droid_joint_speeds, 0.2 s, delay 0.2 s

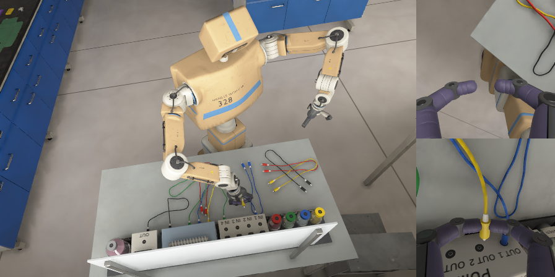R joints 83 38 -110 95 -48 -14 81, 445 -231 64, 25 19 -95, 44 85 29, 6, tips 0 -12 129, 0 11 129. L joints 113 39 -126 111 -65 16 -98, 337 294 172, -13 -3 -99, 24 -97 0, 21, tips 0 19 130, 0 -19 131. Torso joints 570. Base. Camera 768 -542 1312, -50 26 -83, 58 81 -9

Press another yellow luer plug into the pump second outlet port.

[-0.05, -0.06, -0.01, -0.22, 0.05, 0.10, -0.12, 1.00, 0.000, 0.000, 0.000, 0.000, 0.000, 0.000, 0.00, 0.00, 0.00, 0.01, 0.00, 0.00, 0.00, 0.83, 0.000, 0.000, 0.000, 0.000, 0.000, 0.000, 0.000, 0.000, 0.000, 0.00]
